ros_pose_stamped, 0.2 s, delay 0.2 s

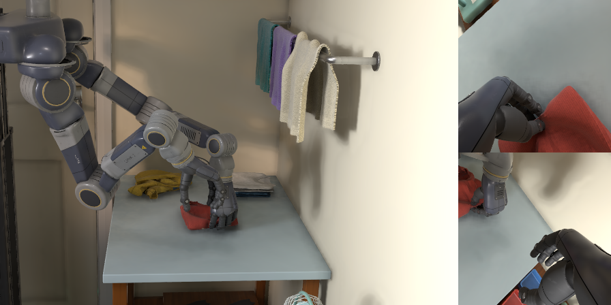R 438 -235 172, 0 0 -100, 91 42 1, 50, tips 15 14 124, 21 80 126, 4 79 125, -12 79 122, -28 82 109. L 504 1 17, -4 47 -88, -9 88 47, 0, tips 15 -37 125, 23 -52 126, 4 -51 126, -13 -48 122, -28 -49 110. Base. Camera 312 -1672 740, 13 95 -29, 99 -12 5
right_pose: {position: {x: 0.4384, y: -0.2346, z: 0.1717}, orientation: {x: 0.540, y: 0.842, z: 0.003, w: 0.001}}
right_gripper: {position: 0.0501}
right_thumb: {thumb_x: 0.0151, thumb_y: 0.0144, thumb_z: 0.1244}
right_index: {index_x: 0.0212, index_y: 0.0798, index_z: 0.1256}
right_middle: {middle_x: 0.0038, middle_y: 0.0792, middle_z: 0.1254}
right_ring: {ring_x: -0.0121, ring_y: 0.0794, ring_z: 0.1219}
right_little: {little_x: -0.0276, little_y: 0.0816, little_z: 0.1092}
left_pose: {position: {x: 0.5043, y: 0.0012, z: 0.0173}, orientation: {x: 0.049, y: -0.969, z: -0.241, w: 0.010}}
left_gripper: {position: 0.0000}
left_thumb: {thumb_x: 0.0153, thumb_y: -0.0373, thumb_z: 0.1253}
left_index: {index_x: 0.0230, index_y: -0.0524, index_z: 0.1261}
left_middle: {middle_x: 0.0037, middle_y: -0.0515, middle_z: 0.1257}
left_ring: {ring_x: -0.0127, ring_y: -0.0476, ring_z: 0.1218}
left_little: {little_x: -0.0280, little_y: -0.0489, little_z: 0.1095}
base: {forward: 0.0000, left: 0.0000, turn_left: 0.000}

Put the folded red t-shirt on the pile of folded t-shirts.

right_pose: {position: {x: 0.4386, y: -0.2346, z: 0.1716}, orientation: {x: 0.540, y: 0.842, z: 0.003, w: 0.001}}
right_gripper: {position: 0.0505}
right_thumb: {thumb_x: 0.0152, thumb_y: 0.0144, thumb_z: 0.1244}
right_index: {index_x: 0.0207, index_y: 0.0803, index_z: 0.1250}
right_middle: {middle_x: 0.0040, middle_y: 0.0793, middle_z: 0.1253}
right_ring: {ring_x: -0.0121, ring_y: 0.0796, ring_z: 0.1219}
right_little: {little_x: -0.0281, little_y: 0.0810, little_z: 0.1093}
left_pose: {position: {x: 0.5038, y: 0.0103, z: 0.0581}, orientation: {x: 0.048, y: -0.975, z: -0.218, w: 0.008}}
left_thumb: {thumb_x: 0.0189, thumb_y: -0.0734, thumb_z: 0.1076}
left_index: {index_x: 0.0188, index_y: -0.0329, index_z: 0.1171}
left_middle: {middle_x: 0.0050, middle_y: -0.0419, middle_z: 0.1206}
left_ring: {ring_x: -0.0125, ring_y: -0.0473, ring_z: 0.1212}
left_little: {little_x: -0.0280, little_y: -0.0488, little_z: 0.1095}
base: {forward: -0.0002, left: 0.0001, turn_left: 0.000}
